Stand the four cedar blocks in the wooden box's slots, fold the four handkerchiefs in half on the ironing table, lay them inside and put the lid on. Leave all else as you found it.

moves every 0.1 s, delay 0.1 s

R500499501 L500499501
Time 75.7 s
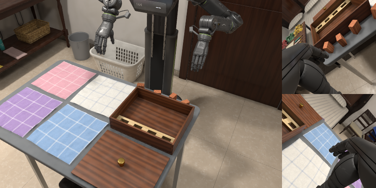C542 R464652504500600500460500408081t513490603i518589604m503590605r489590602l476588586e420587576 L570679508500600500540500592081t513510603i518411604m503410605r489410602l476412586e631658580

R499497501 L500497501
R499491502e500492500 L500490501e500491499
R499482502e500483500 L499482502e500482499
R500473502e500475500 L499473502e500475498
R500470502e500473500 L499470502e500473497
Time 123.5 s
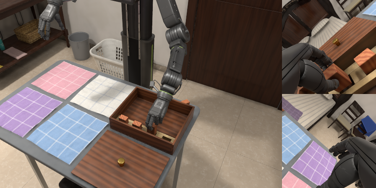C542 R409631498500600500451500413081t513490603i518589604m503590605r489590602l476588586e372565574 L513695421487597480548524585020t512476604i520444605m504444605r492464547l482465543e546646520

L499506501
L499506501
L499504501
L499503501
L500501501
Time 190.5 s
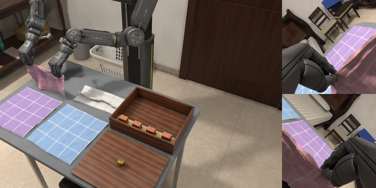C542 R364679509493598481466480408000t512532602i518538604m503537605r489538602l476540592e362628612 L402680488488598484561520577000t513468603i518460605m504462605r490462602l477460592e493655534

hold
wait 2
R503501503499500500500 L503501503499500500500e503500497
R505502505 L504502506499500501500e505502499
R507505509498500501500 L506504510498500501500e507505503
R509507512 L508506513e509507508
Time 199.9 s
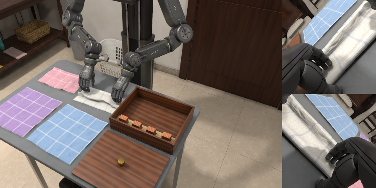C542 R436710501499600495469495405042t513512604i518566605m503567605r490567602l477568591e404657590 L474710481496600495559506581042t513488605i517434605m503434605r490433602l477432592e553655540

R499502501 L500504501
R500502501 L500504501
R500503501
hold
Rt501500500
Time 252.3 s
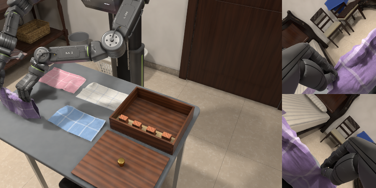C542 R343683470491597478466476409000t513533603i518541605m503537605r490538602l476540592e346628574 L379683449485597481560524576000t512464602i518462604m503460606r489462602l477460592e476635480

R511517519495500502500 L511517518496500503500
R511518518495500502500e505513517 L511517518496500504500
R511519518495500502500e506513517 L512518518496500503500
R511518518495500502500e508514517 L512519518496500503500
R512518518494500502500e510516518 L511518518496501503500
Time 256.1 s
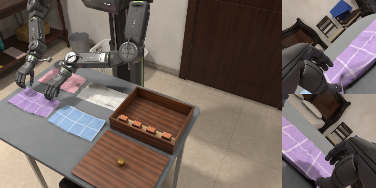C542 R357701495489595470467468411036t513515605i518564605m504563605r490564602l477565592e354640597 L393701474480595475559532574036t512485605i518437606m503436605r490436602l477435592e490651491

R496490490509499497500 L495490490507500494500
R497493492507500498500 L497493493506500496500
R499495496504500498500 L499496496
hold
hold
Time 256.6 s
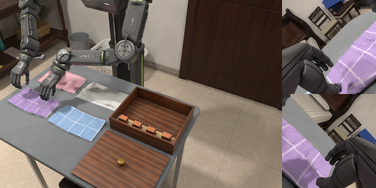C542 R355698492492597479466478409036t513515605i518564605m504563605r490564602l477565592e350636592 L392698471486597483560523577036t512485605i518437606m503436605r490436602l477435592e487648487

hold
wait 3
R501500500
hold
R501500500
hold
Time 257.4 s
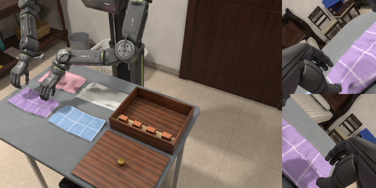C542 R355698492493597479466478409036t513515605i518564605m504563605r490564602l477565592e350636592 L392698471486597483560523576036t512485605i518437606m503436605r490436602l477435592e487648487

hold
R502500501501500500500 L502500501501500499500
R502502503503500500500 L503502502502500498500
R504504505505500499500 L504504504504500497500
R504505506506500498500 L505505506505500496500
R505506507507500498500 L506506507506500495500
R505506508508500497500 L506506508507500495500
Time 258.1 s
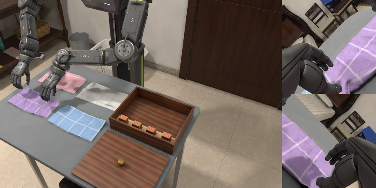C542 R356700494495599485466484407036t513515605i518564605m504563605r490564602l477565592e349635591 L393700473490599487561516577036t512485605i518437606m503436605r490436602l477435592e487648488

R505507508508500497500 L506506508507500495500
R505507508508500498500 L505507507506501495500
R505509507506500498500 L505509506505500495500
R504511505505501499500 L504512504504500497500
R503513503 L503514503503500498500
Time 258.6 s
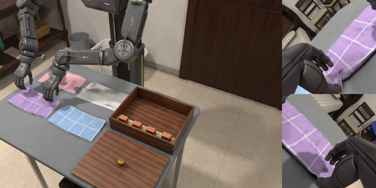C542 R358704497498600496465496406036t513515605i518564605m504563605r490564602l477565592e349635589 L395704476498600497562504578036t512485605i518437606m503436605r490436602l477435592e486648488

R502514501 L502513501
R501512501 L501511500
R502509501 L501508500
R501504501500500500500 L501505500
R501501500
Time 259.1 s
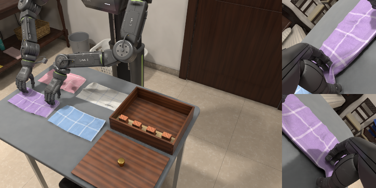C542 R358710498499600498465498407036t513515605i518564605m504563605r490564602l477565592e351637588 L395709477499600499562501578036t512485605i518437606m503436605r490436602l477435592e485649490

hold
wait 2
R501500501 L502500501
R501501501 L502502501
R501502501 L502503501
R502502500 L501503500
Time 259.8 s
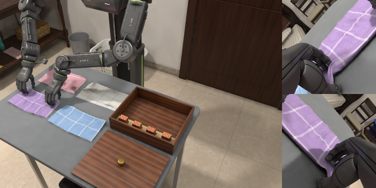C542 R358710498499600498465498407036t513515605i518564605m504563605r490564602l477565592e351637588 L395710477499600499562502578036t512485605i518437606m503436605r490436602l477435592e485650490

R502502500 L501503500
R501503500 L501504500
Lt500499500
R501502500 L501503500
Li500500499
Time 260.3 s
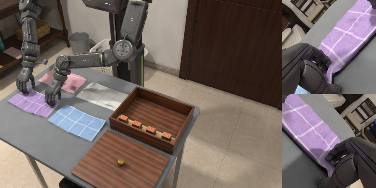C542 R358710498499600498465498407036t512516604i518564605m504563605r490564602l477565592e351637588 L395710477499600499562502578036t512485604i518437606m503436605r490436602l477435592e485650490

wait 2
Lt501499500
Rt501500500 Li500500501m500500501
Rt501503500i500498500m500497500r500497500l500497500 Lt500497500i500501501m500502501r500503500l500501500
R501502500t501505500i500496500m500495500r500495500l500495500 Lt500495500i500504500m500504500r500505500l500503500
R500502499i500496500m500495500r500495500l500494500 L501503499i500505500m500505500r500505500
Ri500496500m500495500r500494500l500495500 L501503499t500495500i500505500m500505500r500505500l500503500
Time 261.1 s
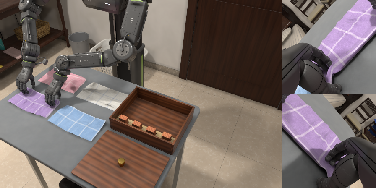C542 R358710498499600498465498407033t512516605i518561605m504560605r490560602l476562592e351637588 L395710477499600499562502578033t512484605i518439605m503438605r490440602l477437592e485650490

R500502498t500506500i500496500m500495500r500494500l500495500 L500503498t500495500i500505500m500505500r500505500l500503500
R500502498i500496500m500495500r500494500l500495500 L500503498t500495500i500506500m500505500r500505500l500504500
R500502498t500506500i500496500m500495500r500494500l501495500 L500503498t500494500i500506500m500505500r500505500l500504500
R500502498t500507500i500496501m500494500r500494500l501495500 Lt500493500i500506500m500505500r500505500l500504500
R500502498t500507499i500496500m500494499r500494500l500495500 L501503499t500493500i499507500m500505500r500505500l500505500
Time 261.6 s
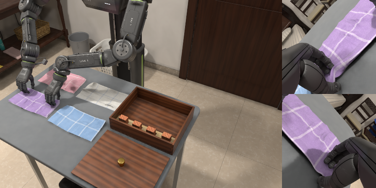C542 R358710497499600498465498407024t512518605i517555605m504553606r490551603l477554592e351637587 L395710476499600499562502578023t512481605i518444606m503446605r490448602l477442592e484649490

R500503498t500508500i500495500m500494500r500494500l500495500 L501503499t500493499i499508499m500505500r500505500l500506500
R500502498t501509500i500494500m500495500r500494500l500495500 L501503499t500494500i500503499m500505500r500505500l500506500
Rt501508499i500494500m500495500r500494499l500495500 L501503499t500494500m500505500r500505500l500506500
R500503499t501511499i500494500m500494500r500494499l500495500 L501503499m500505500r500506500l500506499
R500502499t500510499i500493500m500495500l500495500 L501503499t500494500m500505500r500506500l500506499
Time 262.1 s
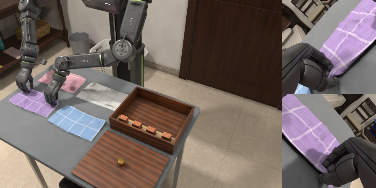C542 R358710496499600498465498407010t512524605i518547606m504545606r489542602l477546592e351638587 L394710475499600499562502578009t512472605i518448606m503453606r490455603l477451592e484649490

R500502499i500493499m500494499l500495500 Lt500493500m500506500r500506500l500506500
Rt500506499i500493498m500498499 Lt500492499m500506500l500505500
Rt501520494i499492497m500494497 Lt500490499m500506500l501505500
Rt503534485i498486493m501490495 Lt500490498m500501499r500499499l501502500
Rt505542476i498481490m501488494 Lt502479492i499508497m501505497
